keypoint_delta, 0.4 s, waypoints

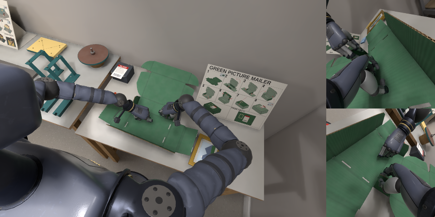R 82 822 440, 26 96 5, -92 23 32, 14, tips 16 58 116, 20 69 127, 7 104 125, -12 104 124, -26 98 105. L -78 885 452, 12 99 12, -95 8 29, 20, tips 19 -23 105, 17 -73 108, 6 -44 74, -10 -40 66, -21 -39 60. Base. Camera 885, 4 85 52, 100 -4 0

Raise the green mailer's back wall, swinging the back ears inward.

R493541473492501508518495499t504519487i500476493m500500500r500500500l498506497 L494521496494502499513498493t501511507i500500500m500500500r500500500l500500500
